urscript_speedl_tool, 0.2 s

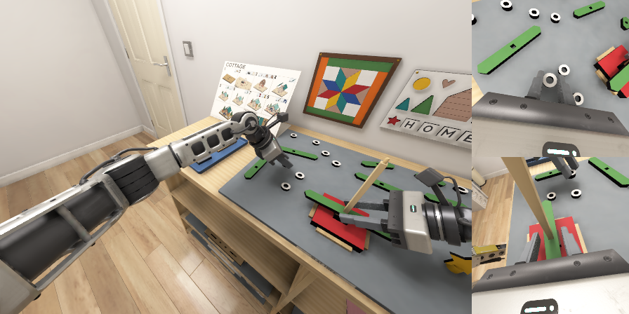R 270 338 210, -64 57 52, 63 0 78, 42. L 169 344 398, 71 70 7, 10 0 -99, 27. Base. Head 1 39. Camera 401, 0 63 77, 100 0 0

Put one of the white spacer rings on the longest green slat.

speedl(in_tool([-0.002, 0.001, -0.031, -0.06, 0.08, 0.03]), a=5) # right
rq_move(157) # right
speedl(in_tool([0.162, 0.149, -0.074, 0.00, 0.00, 0.00]), a=5) # left
rq_move(216) # left
set_base([0.000, 0.000, 0.00])
set_head([0.00, 0.00])
